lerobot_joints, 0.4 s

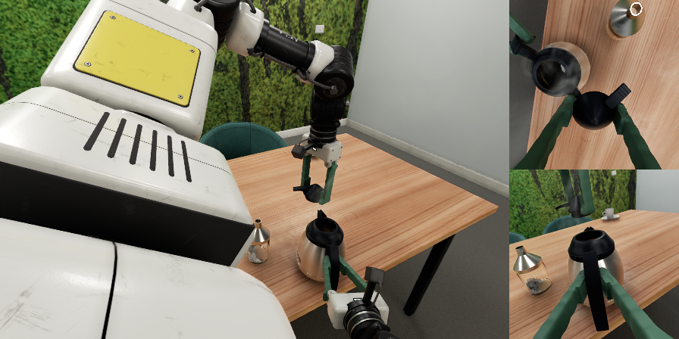R joints 90 -19 -100 66 4 -15 -118, 476 444 849, 25 94 -24, 97 -26 0, 13. L joints 3 125 8 96 -59 26 132, 506 616 936, 0 1 -100, -28 96 1, 59. Torso joints 346. Camera 173 87 1360, 25 83 -51, 96 -29 0
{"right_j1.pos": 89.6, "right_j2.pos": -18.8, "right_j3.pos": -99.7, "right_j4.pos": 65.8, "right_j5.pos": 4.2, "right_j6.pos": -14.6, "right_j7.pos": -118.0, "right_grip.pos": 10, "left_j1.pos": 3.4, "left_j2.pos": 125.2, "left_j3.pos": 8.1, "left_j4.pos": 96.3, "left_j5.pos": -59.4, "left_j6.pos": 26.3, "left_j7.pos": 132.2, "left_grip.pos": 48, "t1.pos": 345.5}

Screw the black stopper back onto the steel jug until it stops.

{"right_j1.pos": 89.6, "right_j2.pos": -18.7, "right_j3.pos": -99.7, "right_j4.pos": 65.9, "right_j5.pos": 4.2, "right_j6.pos": -14.7, "right_j7.pos": -118.0, "right_grip.pos": 0, "left_j1.pos": 2.0, "left_j2.pos": 125.0, "left_j3.pos": 16.5, "left_j4.pos": 107.4, "left_j5.pos": -61.6, "left_j6.pos": 22.0, "left_j7.pos": 161.2, "left_grip.pos": 40, "t1.pos": 345.6}
